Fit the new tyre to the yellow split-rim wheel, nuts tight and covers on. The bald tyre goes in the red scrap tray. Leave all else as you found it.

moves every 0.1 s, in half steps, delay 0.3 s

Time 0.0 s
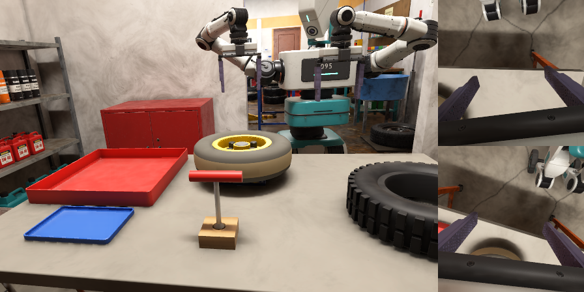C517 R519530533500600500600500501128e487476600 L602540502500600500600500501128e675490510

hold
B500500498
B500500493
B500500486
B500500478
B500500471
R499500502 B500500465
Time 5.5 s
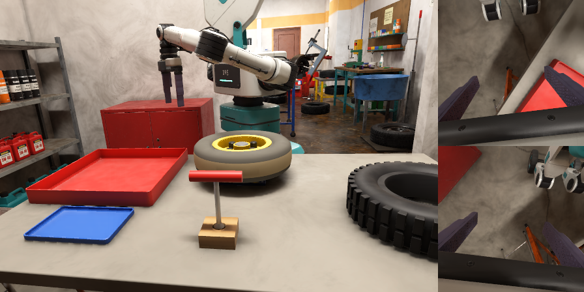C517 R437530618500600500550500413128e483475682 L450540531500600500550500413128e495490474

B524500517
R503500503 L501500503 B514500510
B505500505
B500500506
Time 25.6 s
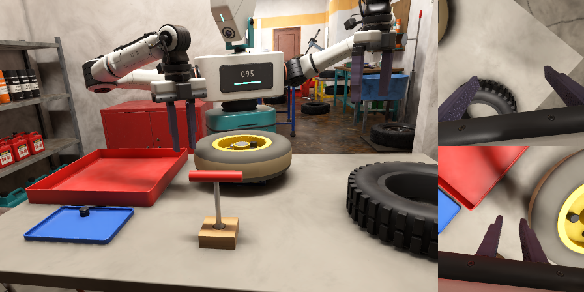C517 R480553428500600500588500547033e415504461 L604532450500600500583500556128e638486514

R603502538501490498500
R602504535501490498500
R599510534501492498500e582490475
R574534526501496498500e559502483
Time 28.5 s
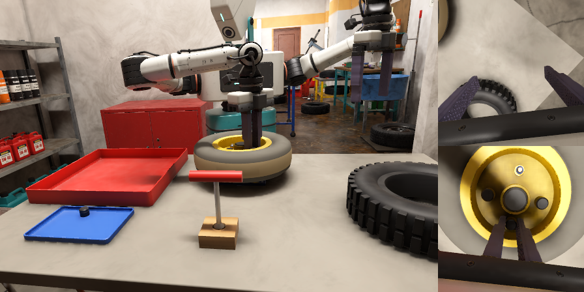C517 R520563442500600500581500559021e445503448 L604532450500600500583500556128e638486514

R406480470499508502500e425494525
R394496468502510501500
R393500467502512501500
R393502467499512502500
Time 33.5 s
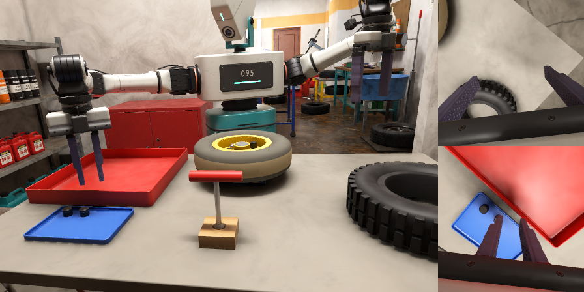C517 R422565414500600500586501551033e394512482 L604532450500600500583500556128e638487514

R600474545503444499500
R601474543503442499500
R603474544503442499500
R603478544501442498500e536478461
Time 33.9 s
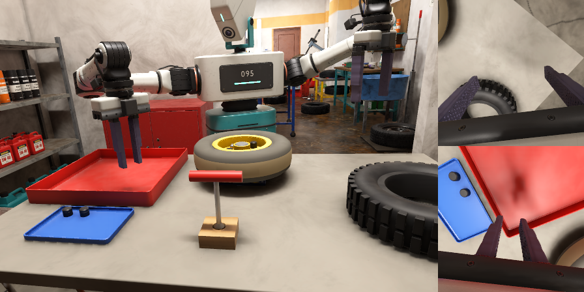C517 R442560422500600499563501578033e396511480 L604532450500600500583500556128e638486514

R601482543501442498500
R600490545503444499500
R602496546503446499500
R605498545501450498500
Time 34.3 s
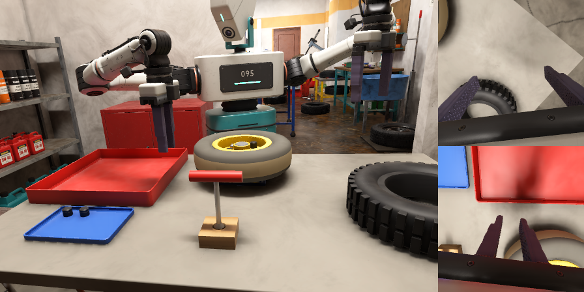C517 R464554432500600499523501597033e403507471 L604532450500600500583500556128e638486514

R604500547501452498500e573480454
R602500546501454498500
R603500544501458498500
R603502544501464498500
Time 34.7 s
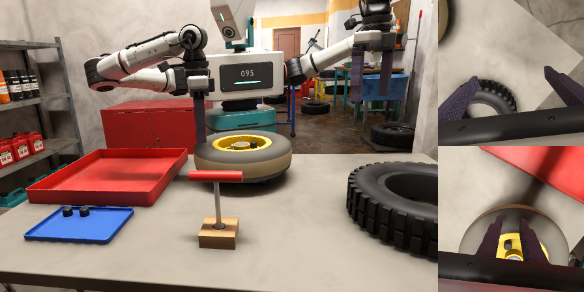C517 R490553444500600500477500597033e421503458 L604532450500600500583500556128e638486514

R599508543501470498500
R579532534501480498500
R553556524501488498500e547518487
R523556512
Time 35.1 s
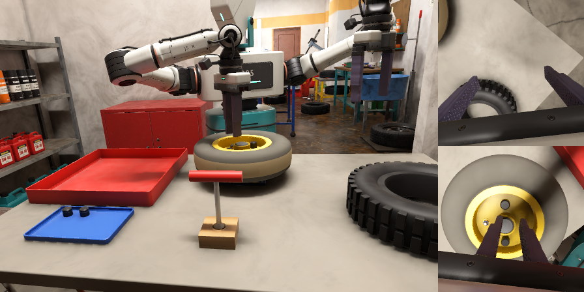C517 R513553454499600500448499585033e442500449 L604532450500600500583500556128e638486514

R506538502499500497484
R500518500
R500506500500500500500
hold
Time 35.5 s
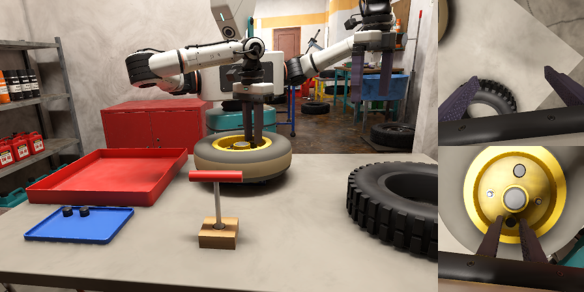C517 R522563459499600501441499581033e449504448 L604532450500600500583500556128e638486514

hold
hold
hold
R498500499500500500494
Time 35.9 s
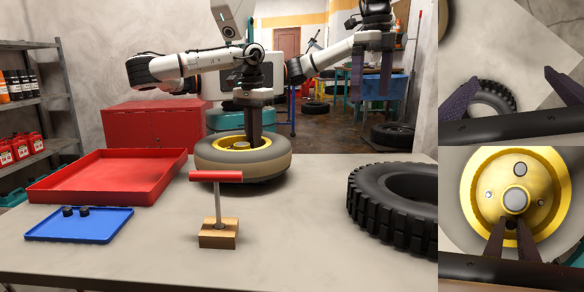C517 R522565459500600500441500581021e449505447 L604532450500600500583500556128e638486514

hold
hold
R500486500
R496468498
R483446489500498500500
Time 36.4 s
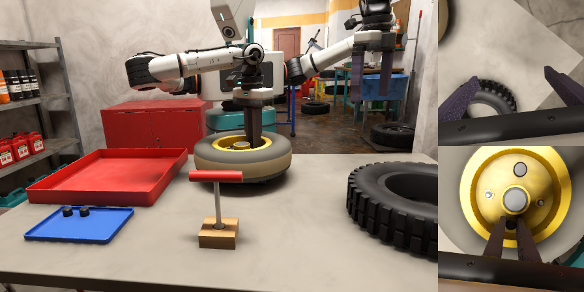C517 R522565459500600500441500581021e448505447 L604532450500600500583500556128e638486514

R465434479500494500500
R437454464500492500500
R413482449500490500500
R400498444502488501500e410512530
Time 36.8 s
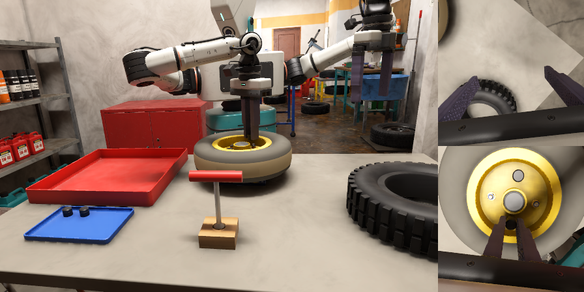C517 R518554457500600500440500580021e445501449 L604532450500600500583500556128e638486514

R398500443499488502500
R400500444499486502500
R400500442499486502500
R400504442499486502500
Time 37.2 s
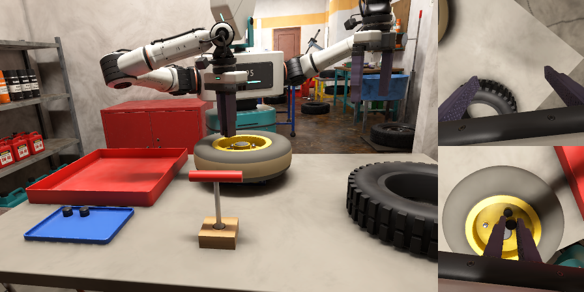C517 R497552444501600501433500574021e425503455 L604532450500600500583500556128e638486514

R400508442499484502500
R402516443497484501500
R403524445497484501500e456512538
R404530444499484502500e465510533
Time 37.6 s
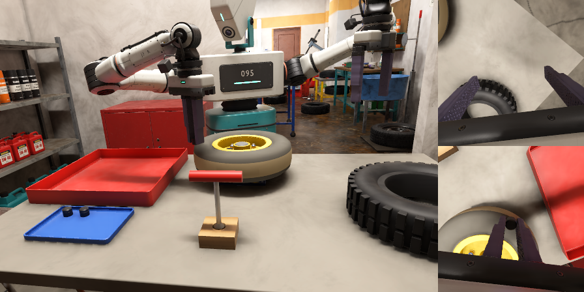C517 R478552433500600501426500567021e414507461 L604532450500600500583500556128e638486514

R406534444499486502500e475514524
R406536444497488501500e478512523
R406536444497488501500
R406536444497488501500
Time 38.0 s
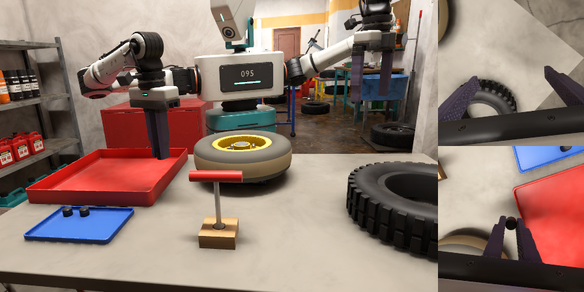C517 R454559419500600501418500557021e403511470 L604532450500600500583500556128e638486514

R407540447497488501500
R416552451499490502500
R433562458499494502500
R461564473
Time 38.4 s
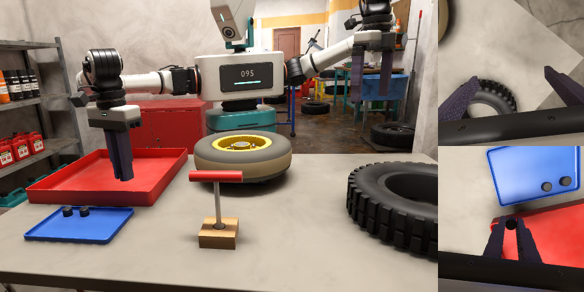C517 R433568407500600501413500549021e401514473 L604532450500600500583500556128e638486514

R485556489
R499540497
R503524499
R503512499
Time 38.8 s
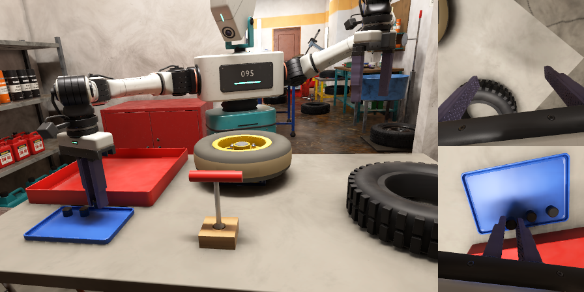C517 R422581401500600501411499547021e401518472 L604532450500600500583500556128e638486514

hold
hold
hold
hold
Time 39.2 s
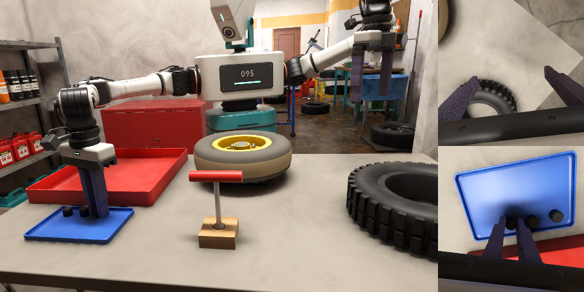C517 R423584401500600500412499547021e401519473 L604532450500600500583500556128e638486514

hold
hold
hold
R503500499500500500512
hold
R500500500
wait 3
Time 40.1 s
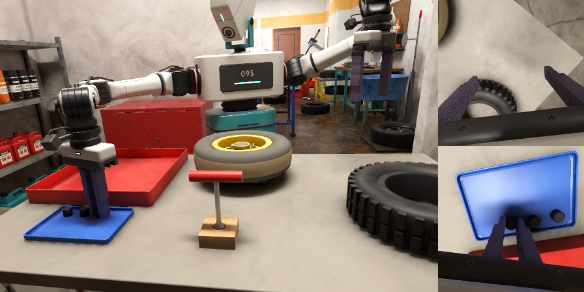C517 R423584401500600500411499547021e401519472 L604532450500600500583500556128e638486514

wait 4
R498500499
hold
hold
hold
R499486502
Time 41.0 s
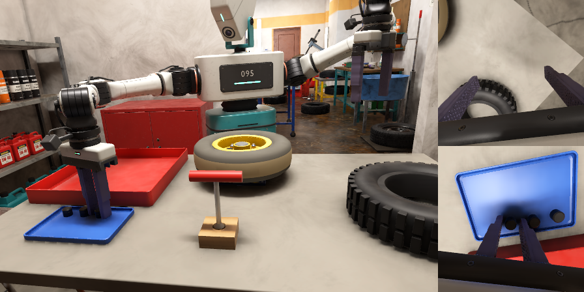C517 R423584401500600500411499547033e401519472 L604532450500600500583500556128e638486514

R503470503
R512446507500504500500
R527430513500508500500e499474502 Le500498500
R553436528500510500500
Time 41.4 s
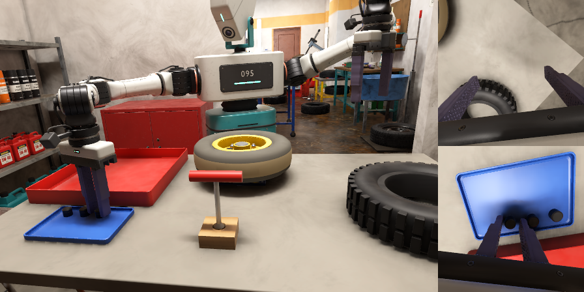C517 R423581401500600500412500547033e401518473 L604532450500600500583500556128e638486514

R580452543500512500500
R590460550500514500500
R592464550503516499500
R594466551503518499500
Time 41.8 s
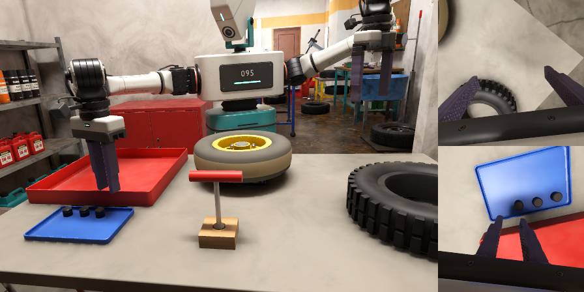C517 R434568407499600499415500553033e401514473 L604532450500600500583500556128e638486514

R594466549501518498500
R594466549501518498500e525480476
R595468552503518499500
R595474552503518499500
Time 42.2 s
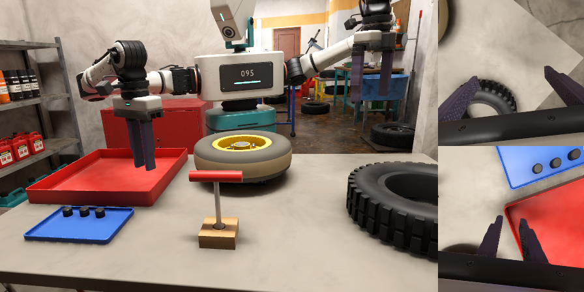C517 R455559418499600499423500564033e404512470 L604532450500600500583500556128e638486514

R596480550501516498500
R597490553501514498500
R597496553503514499500e556482463
R597500553503514499500e563480463
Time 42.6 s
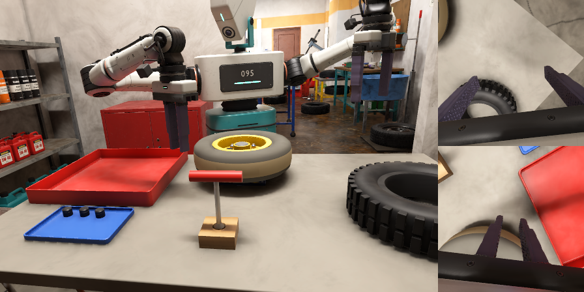C517 R476553430499600499432500574033e412508463 L604532450500600500583500556128e638486514

R594508549501512498500e564488466
R573536538
R544558524501502498500
R521554511501502498500
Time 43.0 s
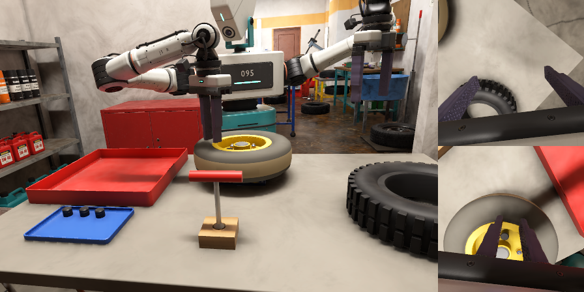C517 R495553440499600500439500579033e422505457 L604532450500600500583500556128e638486514

R506536502
R500518500
hold
hold
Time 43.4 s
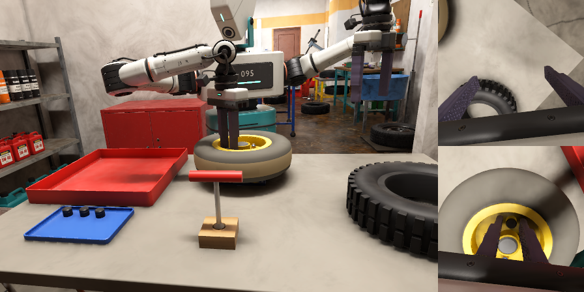C517 R503564445500600500441500581033e430508452 L604532450500600500583500556128e638486514

R500500500500500500484
hold
hold
hold
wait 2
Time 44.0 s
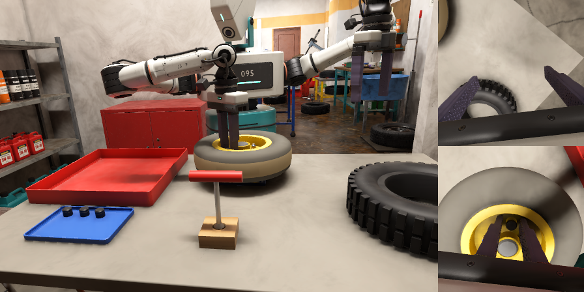C517 R503565445500600500441500581033e429509452 L604532450500600500583500556128e638486514

hold
R500498500500500500494
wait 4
R501498498
hold
hold
hold
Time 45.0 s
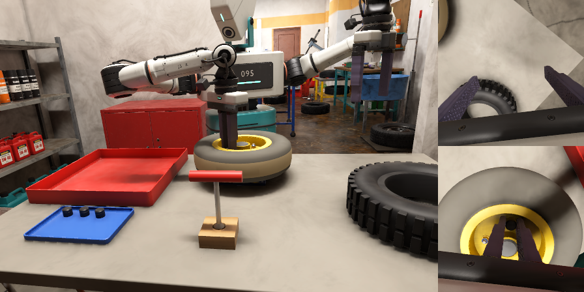C517 R503565445500600500441500581021e430509452 L604532450500600500583500556128e638486514

R500486500
R499470497
R489448491500496500500
R471436482500492500500
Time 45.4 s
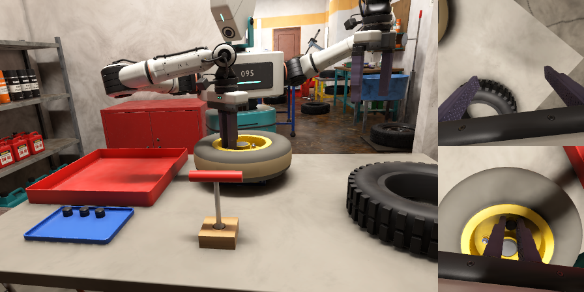C517 R503564445500600500441500581021e430509452 L604532450500600500583500556128e638486514

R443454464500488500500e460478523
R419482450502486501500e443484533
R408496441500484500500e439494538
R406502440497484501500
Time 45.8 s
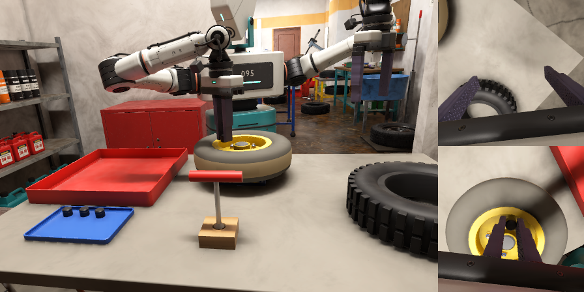C517 R499553442500600500438500578021e428505453 L604532450500600500583500556128e638486514

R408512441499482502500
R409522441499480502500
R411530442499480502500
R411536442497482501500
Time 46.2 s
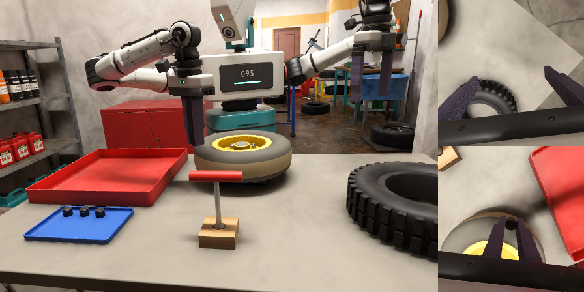C517 R476553427501600501427500569021e413506463 L604532450500600500583500556128e638486514

R413540443497482501500e476510521
R415540444497482501500
R416538442497484501500
R417544444499486502500
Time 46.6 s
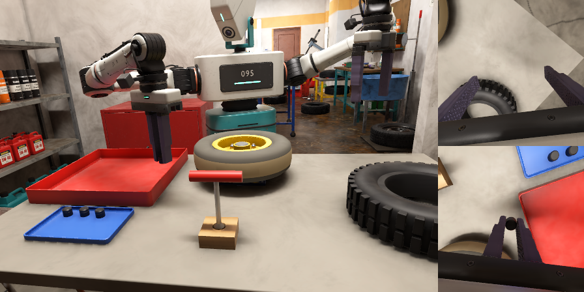C517 R459559416500600501419500559021e408509466 L604532450500600500583500556128e638486514

R425556450499488502500
R440564461497492501500
R464562477497496501500
R487552490
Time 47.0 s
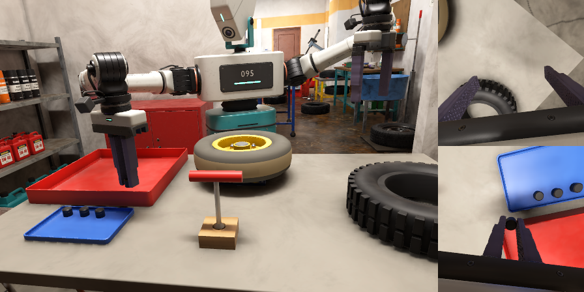C517 R440569403500600501413500549021e405512469 L604532450500600500583500556128e638486514

R499536497
R503522499
R503510499
hold
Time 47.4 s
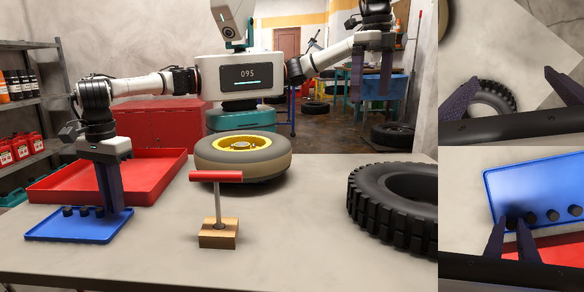C517 R433582399500600500411500546021e405517468 L604532450500600500583500556128e638486514

hold
hold
R500500500500500500512
hold
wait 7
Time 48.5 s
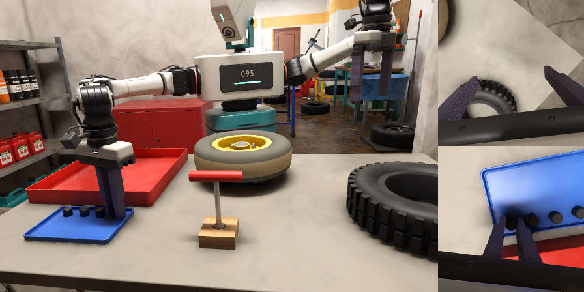C517 R433584399500600500411500546021e405517468 L604532450500600500583500556128e638486514

hold
hold
hold
R500502500
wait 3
R500486500
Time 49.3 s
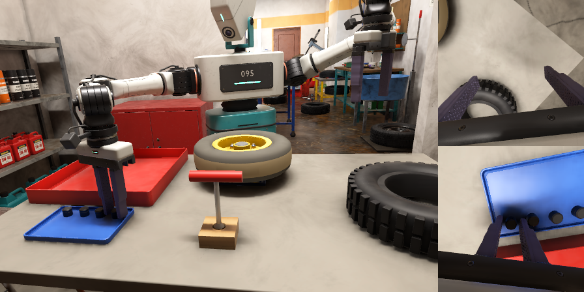C517 R433584399500600500411500546033e405517468 L604532450500600500583500556128e638486514

R500468500
R500440500
R500416500
R500400500
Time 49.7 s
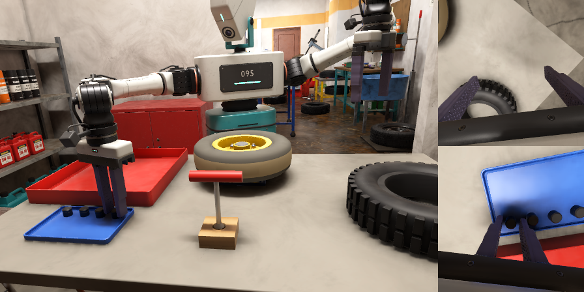C517 R433580399500600500411500546033e405517468 L604532450500600500583500556128e638486514

R500394500
R500398500
R500408500e520458489
R500434500
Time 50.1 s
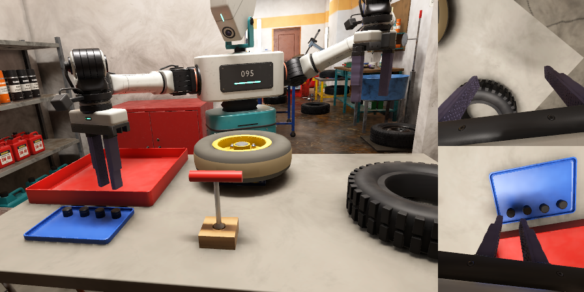C517 R433559399500600500411500547033e407510467 L604532450500600500583500556128e638486514

R500460500
R500484500
hold
hold
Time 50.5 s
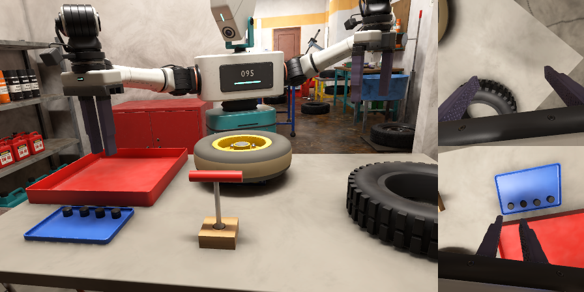C517 R433545399500600500411500547033e410504465 L604532450500600500583500556128e638486514

B500500501
B497500510
B493500526
R504498502 L501500503 B488500543
L503500503 B485499554
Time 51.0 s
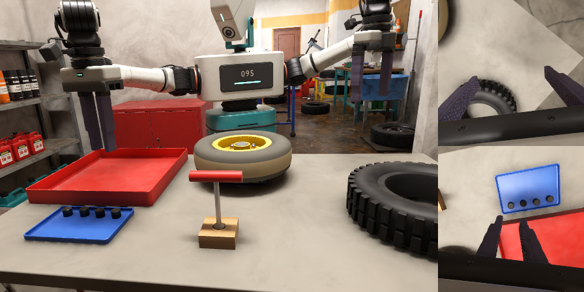C517 R435544398500600500411500546033e411504464 L605532452500600500582500557128e638486516

R504498500 B484499560
B484499559
L500500500 B486499552
B490499539
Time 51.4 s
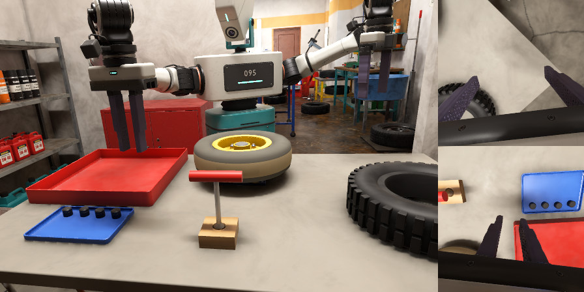C517 R458543393500600500405500531033e424503454 L618532473500600500572500569128e640486541

R496502498 B494500523
B498500511
R496502500 L499500497 B501500516
R500500500 B501500530
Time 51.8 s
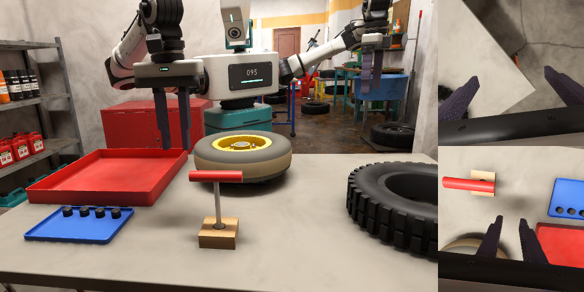C517 R476543392499600500402499519033e435503449 L625532491500600500564500577128e639486560

B500500538
B500500530
B500500513
R494502498
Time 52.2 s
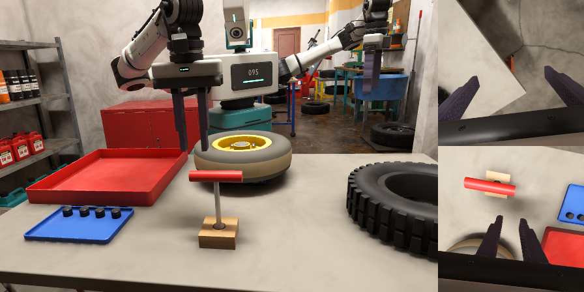C517 R490543390500600500401500511033e445504443 L630532500500600500557500582128e638486572

hold
L500500500
hold
hold
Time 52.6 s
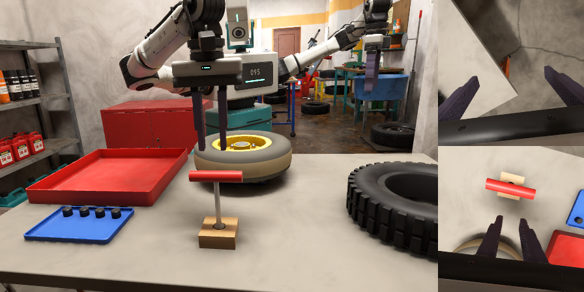C517 R493543389500600500400500509033e447504441 L631532503500600500555500583128e638486574

hold
R499500497500512500512
R498502495500528500500
R497504492500550500500
R496504490500572500500
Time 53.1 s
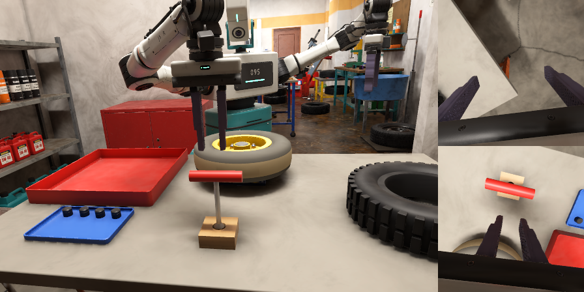C517 R493543389500600500400500509033e447504441 L631532503500600500555500583128e638486574

R496504488500588500500
R496504490500598500500
R496504490500602500500e502496501
R496502490500602500500e501494503
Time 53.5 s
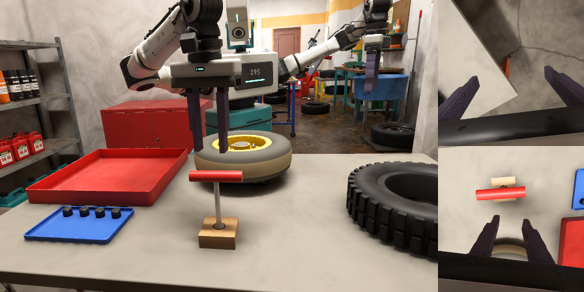C517 R493544387500600500415500552045e448504441 L631532503500600500555500583128e638486574

R497502492500602500500e505498498
R497504492500602500500
R497504492500602500500
R497502492500602500500
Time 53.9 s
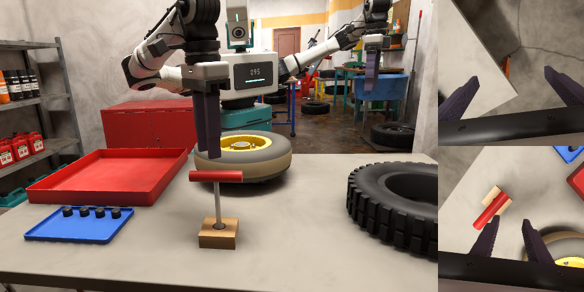C517 R492545385500600500467500594045e449504441 L631532503500600500555500583128e638486574

R497502492500602500500e505496498
R497502492500602500500
R497502492500602500500
R497504492500602500500
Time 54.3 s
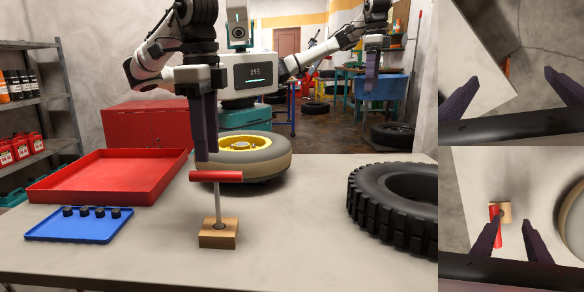C517 R491545383500600500553500585045e450504440 L631532503500600500555500583128e638486574

R497504492500600500500
R497502492500600500500e504496500
R497502492500602500500
R497502490500602500500
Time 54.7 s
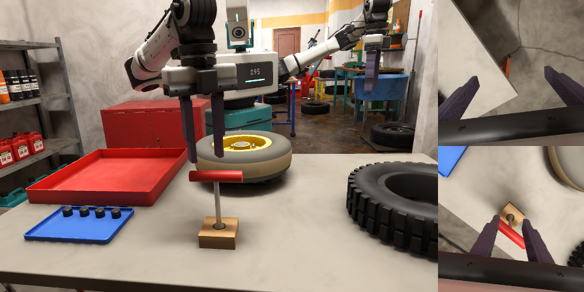C517 R490546381500600500597500523045e451505440 L631532503500600500555500583128e638486574

R496504490500602500500
R497504490500602500500e504498502
R496504490498602499500e499496502
R496502490498600499500
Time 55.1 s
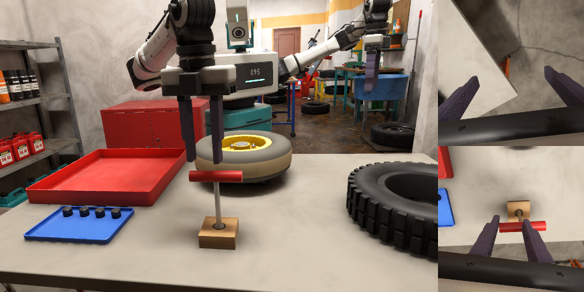C517 R490547379500600500585500447045e453505439 L631532503500600500555500583128e638486574

R496504490500594500500
R496504490500582500500
R496504490500558500500
R497502492500536500500
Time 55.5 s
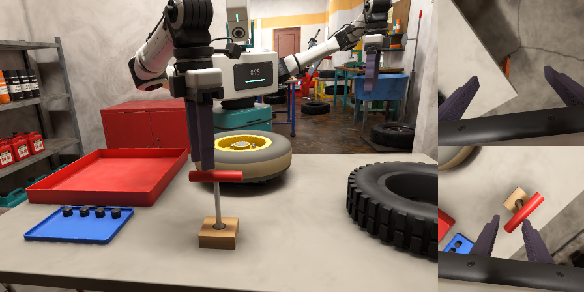C517 R489547377500600500532500405045e454504439 L631532503500600500555500583128e638486574

R499500497500518500500
R500500500
hold
hold
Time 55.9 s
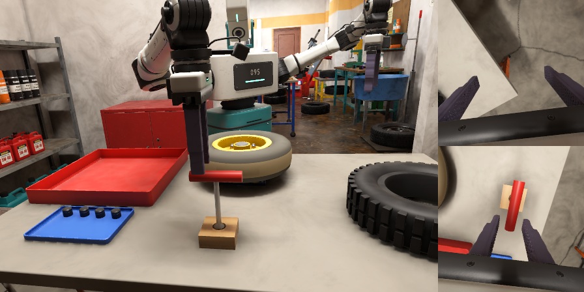C517 R488548375500600500484500401045e456504439 L631532503500600500555500583128e638486574

R508510497
R519520497
R530538495
R533550494
